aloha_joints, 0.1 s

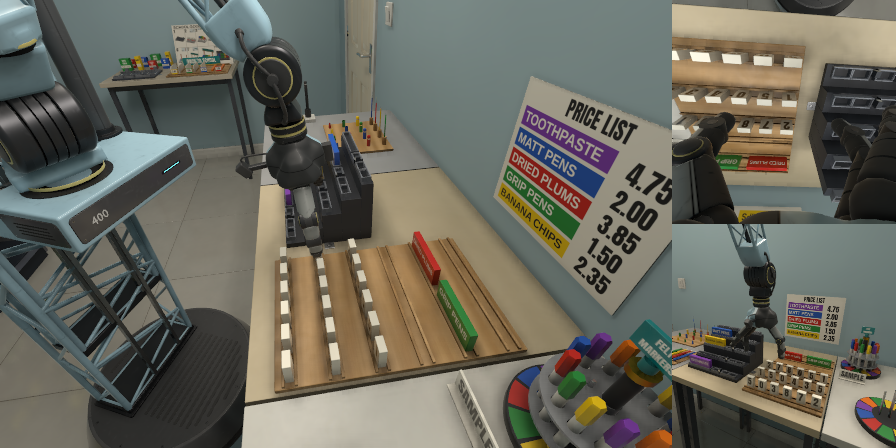R joints 17 19 28 132 -15 26 -92, 547 75 142, 10 5 -99, -42 91 1, 134, tips 0 -80 176, 30 124 157, 0 77 178, -30 122 159. Torso joints 545. Base. Camera 748 -404 525, -23 76 -61, 96 27 -3
[0.302, 0.332, 0.485, 2.301, -0.269, 0.449, -1.612, 0.88, 0.000, -0.080, 0.176, 0.030, 0.124, 0.157, 0.000, 0.077, 0.178, -0.030, 0.122, 0.159, 0.545, 0.000, 0.000, 0.000]

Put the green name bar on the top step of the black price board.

[0.319, 0.404, 0.463, 2.200, -0.299, 0.464, -1.640, 0.88, 0.000, -0.080, 0.175, 0.030, 0.124, 0.157, 0.000, 0.078, 0.178, -0.030, 0.125, 0.156, 0.545, 0.000, 0.000, 0.000]
